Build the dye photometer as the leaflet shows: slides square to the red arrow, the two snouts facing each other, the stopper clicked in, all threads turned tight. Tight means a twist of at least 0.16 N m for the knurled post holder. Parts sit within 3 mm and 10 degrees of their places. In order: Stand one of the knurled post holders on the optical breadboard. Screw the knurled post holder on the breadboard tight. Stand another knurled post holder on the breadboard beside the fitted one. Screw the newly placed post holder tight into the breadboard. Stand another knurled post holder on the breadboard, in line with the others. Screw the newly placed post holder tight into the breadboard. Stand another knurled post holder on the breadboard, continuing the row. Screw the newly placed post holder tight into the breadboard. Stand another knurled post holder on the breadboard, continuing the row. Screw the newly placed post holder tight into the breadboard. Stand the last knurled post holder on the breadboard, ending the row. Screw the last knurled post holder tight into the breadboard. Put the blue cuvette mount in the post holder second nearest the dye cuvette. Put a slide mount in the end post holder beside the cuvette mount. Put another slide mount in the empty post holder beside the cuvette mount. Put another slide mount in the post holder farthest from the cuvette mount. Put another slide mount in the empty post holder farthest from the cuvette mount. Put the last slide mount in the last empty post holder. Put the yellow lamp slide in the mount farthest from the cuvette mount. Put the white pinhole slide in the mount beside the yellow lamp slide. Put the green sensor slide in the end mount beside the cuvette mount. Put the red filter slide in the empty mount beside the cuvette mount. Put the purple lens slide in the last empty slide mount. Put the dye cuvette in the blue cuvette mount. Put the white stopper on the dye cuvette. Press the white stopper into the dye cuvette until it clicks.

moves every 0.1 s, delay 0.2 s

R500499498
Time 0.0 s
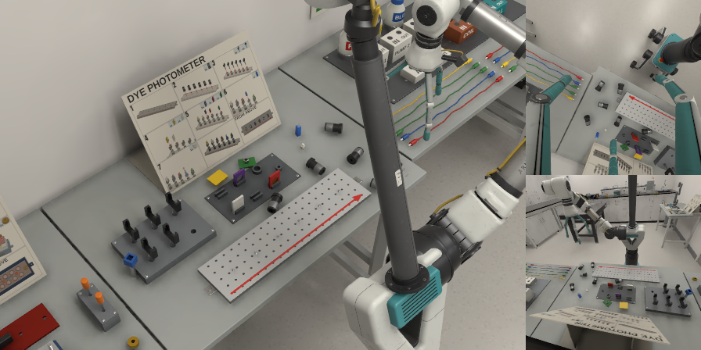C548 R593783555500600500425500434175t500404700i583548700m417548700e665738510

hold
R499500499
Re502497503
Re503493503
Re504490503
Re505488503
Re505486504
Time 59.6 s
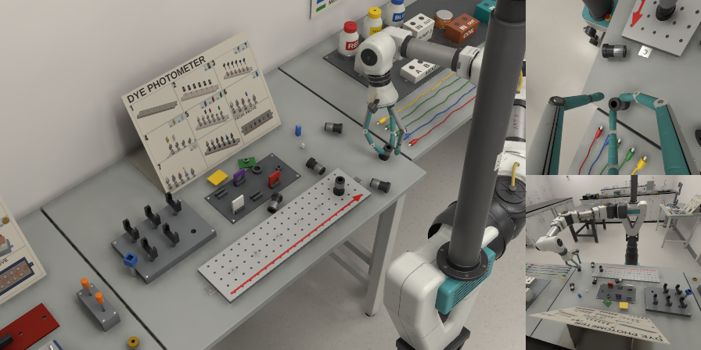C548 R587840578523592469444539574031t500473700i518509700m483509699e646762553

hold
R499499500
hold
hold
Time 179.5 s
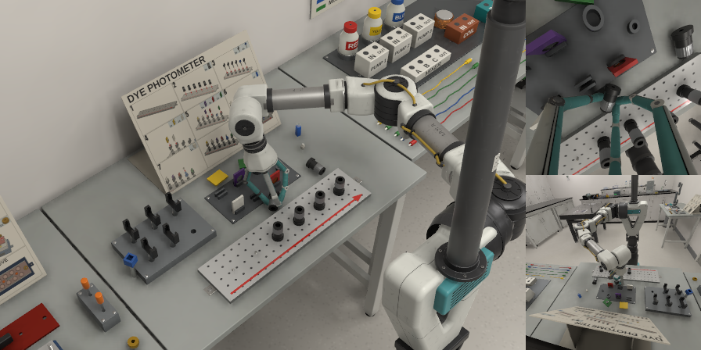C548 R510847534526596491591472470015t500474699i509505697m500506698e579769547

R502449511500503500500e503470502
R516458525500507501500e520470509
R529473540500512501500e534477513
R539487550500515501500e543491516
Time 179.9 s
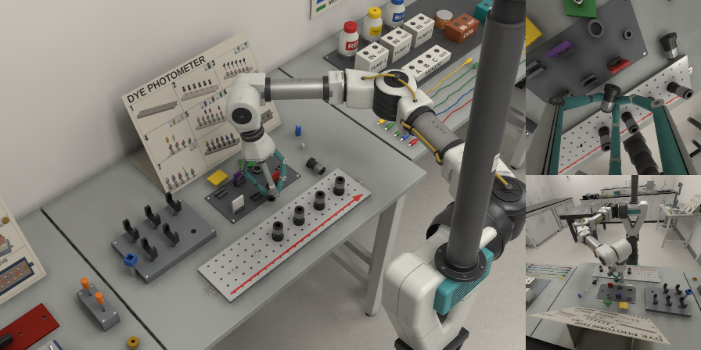C548 R509834536526596490591472469015t500474699i509505697m500506698e580761548

R543495555500517500500e544497514
R544498557500517500500e544502512
R544498557500517500500
R545498557500517500500
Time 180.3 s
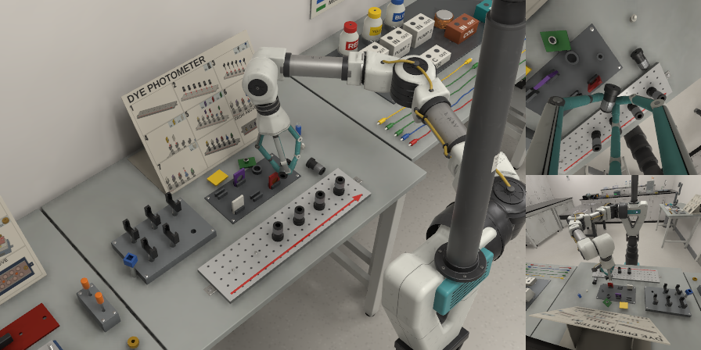C548 R520830552523596486585473455015t500474699i509505697m500506698e594758553

R544499556500517499500
R544500556500517499500
R541503553500517499500
R534514543500514499500
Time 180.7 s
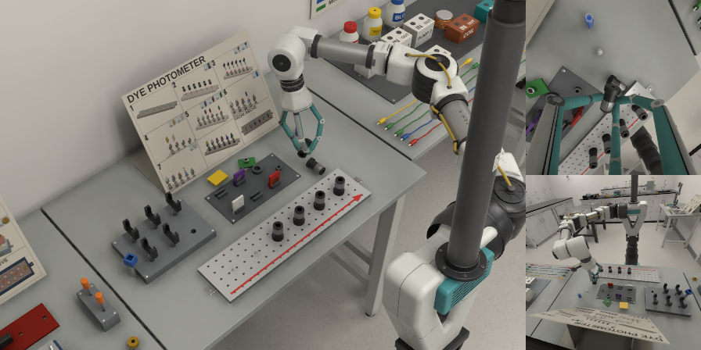C548 R533830570520596482575473440015t500474699i509505697m500506698e605759555

R525526530500510499500
R515537517
R507539507m511486493
R502529501
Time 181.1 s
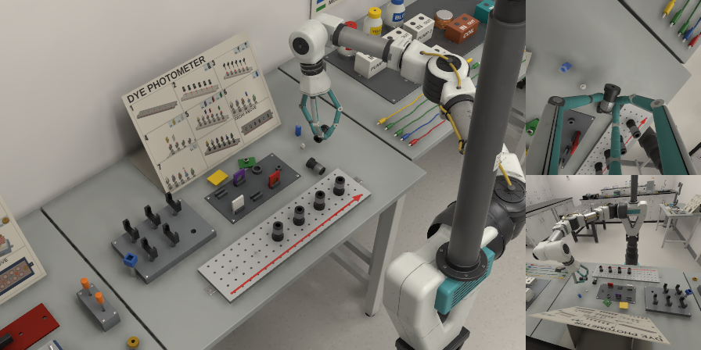C548 R544835584518596478565471429015t500474699i509505697m500506698e609763556

R500516499
hold
hold
R500499499500500501500
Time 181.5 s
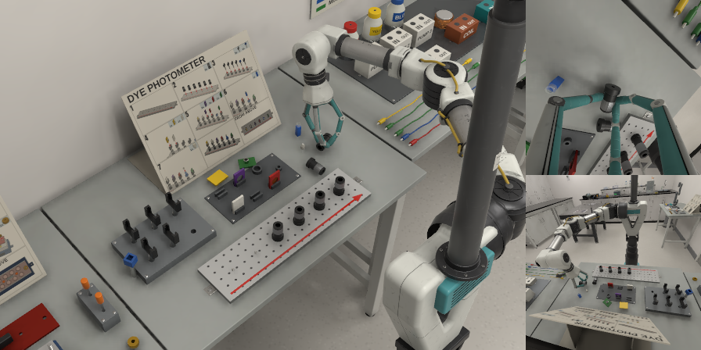C548 R545844585518596478564471429015t500474699i509505697m500506698e609766556

hold
R500498498
R500498498
R500500498
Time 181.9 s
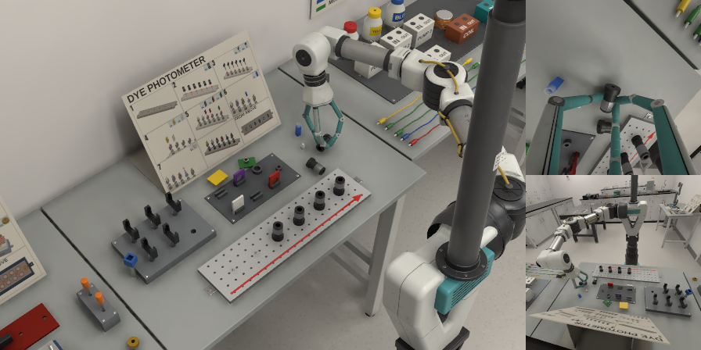C548 R545845585518596478564472429015t500474699i509505697m500506698e609766556

R500503499
R500505499
R500506498
R500504498
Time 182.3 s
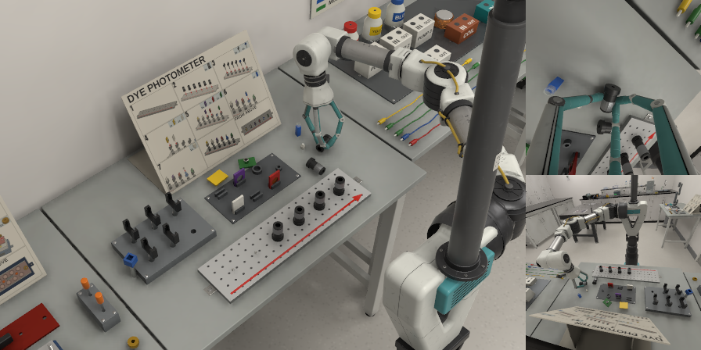C548 R545846585517596478564472429015t500474699i509505697m500506698e609767556

hold
hold
hold
hold
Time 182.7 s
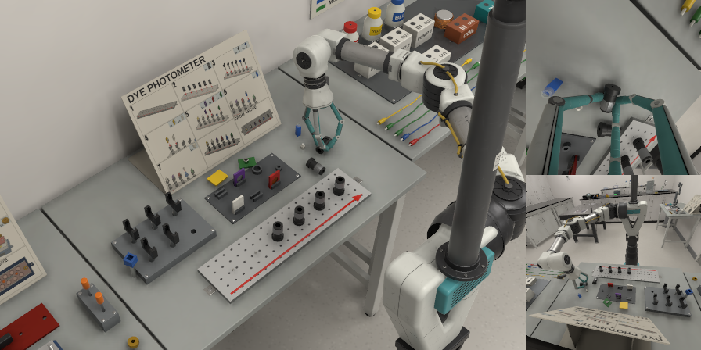C548 R544847585517596478564472429015t500474699i509505697m500506698e609767556

Rt500507499i495498499m506492497
Rt500499500i500500501m500500501
Ri501500500m499500500
Rt500499499i501501499m499500499
Rt500499500i502501499m499501499
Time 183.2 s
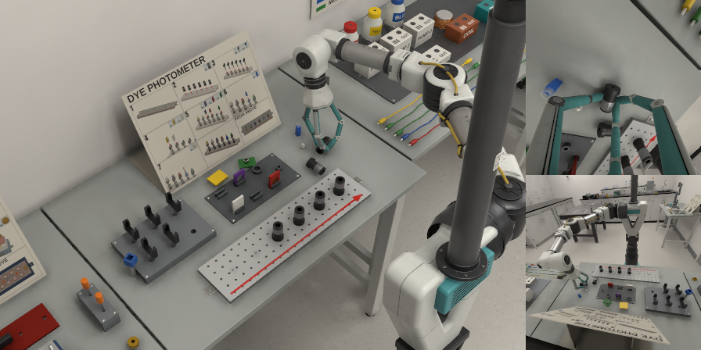C548 R544847585517596478564472429018t500472699i510505698m499507699e609767556

Rt500498500i503501500m498501500
Rt500491501i512507502m487505501
Rt500491500i514508502m480507501
Rt500495501i512507502m479507501
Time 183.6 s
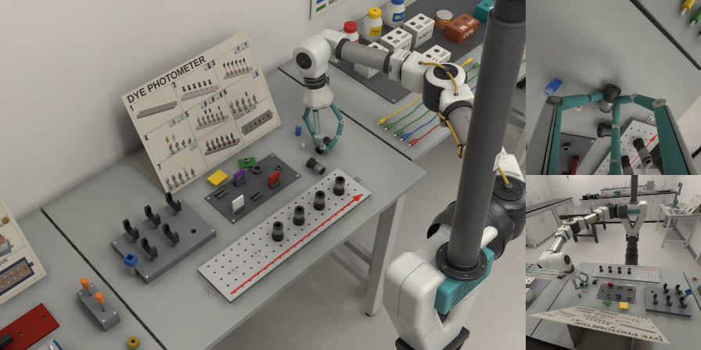C548 R545847585517596478564472429023t500470699i512506697m497508698e609767556

Rt500497500i506504501
Rt500497501
hold
R499493500500497501500m499500500
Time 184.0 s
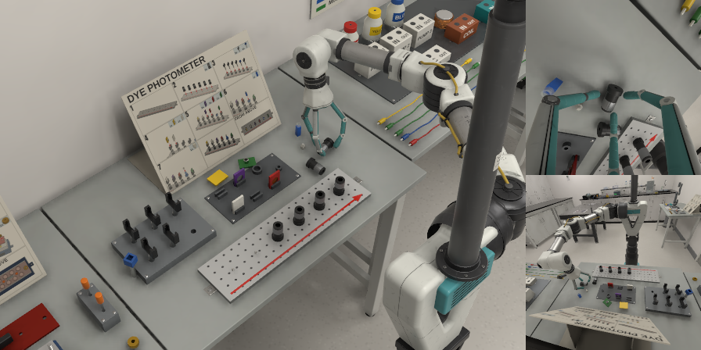C548 R544847585517596478564472429052t500464699i526515699m474515700e609767556

R497482502500491503500t500497501
R495475502499479506500t500497500
R495475499499464511500t500502500
R496481496499451514500t500504500
